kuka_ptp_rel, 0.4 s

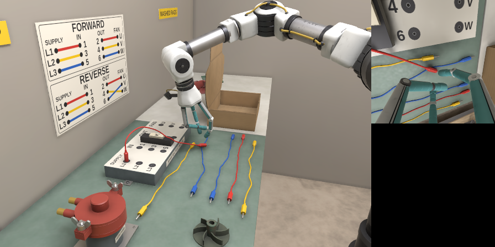R joints 114 41 -125 85 -79 88 -14, 539 -290 59, -19 -26 -95, -60 -74 32, 33, tips 0 28 181, 17 10 200, -18 10 200. Torso joints 287. Base. Camera 313 638 514, 27 -88 -40, -96 -29 0

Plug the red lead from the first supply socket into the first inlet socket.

PTP_REL {A1 -0.24, A2 0.12, A3 0.35, A4 -0.04, A5 -0.23, A6 0.34, A7 -0.34}
GRIP(32.8)
